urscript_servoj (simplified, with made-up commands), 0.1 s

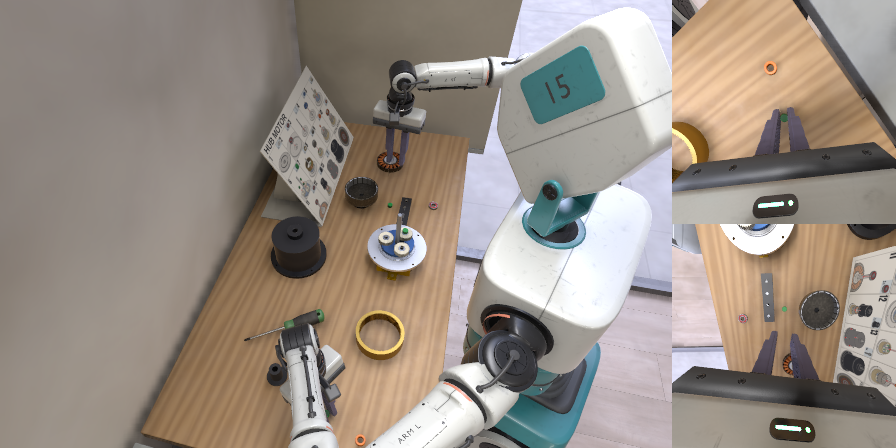R joints 109 46 -106 84 -77 89 -65, 525 -290 162, 0 0 -100, 98 19 0, 25. L joints 102 75 -121 120 90 -82 33, 309 359 15, -20 3 -98, 17 99 0, 14. Torso joints 377. Base. Camera 54 625 1052, 40 -52 -75, -82 -57 -4
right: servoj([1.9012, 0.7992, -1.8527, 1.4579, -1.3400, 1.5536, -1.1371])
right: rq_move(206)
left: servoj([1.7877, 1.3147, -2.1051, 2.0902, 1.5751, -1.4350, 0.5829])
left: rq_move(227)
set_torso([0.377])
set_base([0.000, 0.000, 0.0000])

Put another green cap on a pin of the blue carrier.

left: servoj([1.8095, 1.3225, -2.0854, 2.1028, 1.5957, -1.4694, 0.5867])
left: rq_move(255)
set_base([0.000, 0.000, -0.0001])
